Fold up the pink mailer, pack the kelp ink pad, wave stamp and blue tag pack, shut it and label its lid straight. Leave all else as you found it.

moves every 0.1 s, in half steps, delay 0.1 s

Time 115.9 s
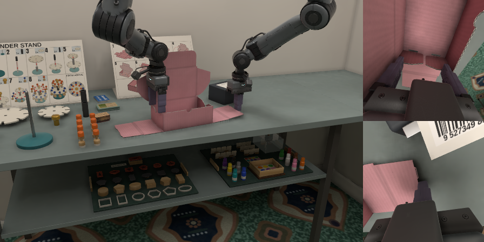C522 R562624597500600500591500542000e616520549 L478611559499600500543501410085e456523483

R490464490490500523500
R487464488485500534500
R482466484483500540500
R476470479480500543500
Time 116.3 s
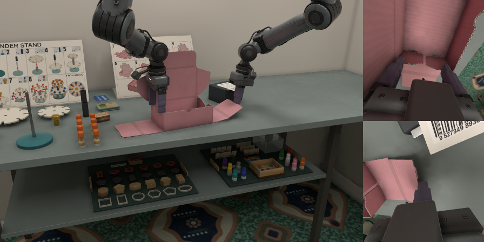C522 R560617596478597490588524540000e619520547 L478611559499600500543501410085e456523483

R472478477478500546500
R469496474479498542500
R471512476483498532540
R474526478494500515540
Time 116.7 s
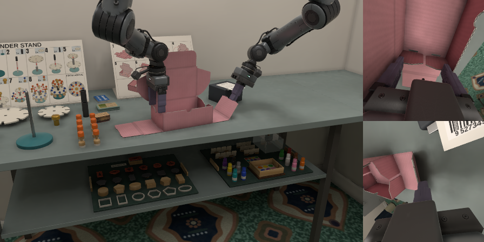C522 R554614593451584478577554535000e616520550 L478611559499600500542501409085e456523482

R471540478500500500540
R488524489501500496540
R498508496500500497540
R501502496501500498533
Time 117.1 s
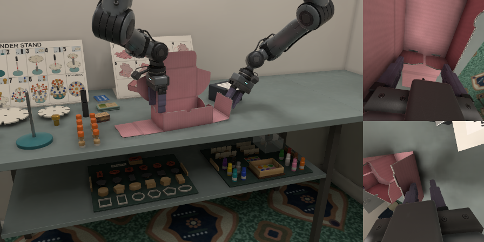C522 R551619591452585478577553535043e613521550 L478611559499600500542501409085e456523483

hold
R501502496
hold
hold
